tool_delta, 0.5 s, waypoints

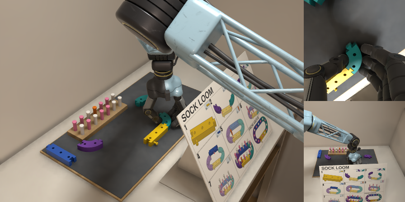R 66 787 979, 9 100 2, 98 -9 16, 32, tips 0 -26 175, 30 23 177, 0 29 178, -30 23 177. Base. Camera 823, 1 59 81, 100 -2 0

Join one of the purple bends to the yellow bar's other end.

R506503473500501493509t500493501i500507501m500501500r500507501
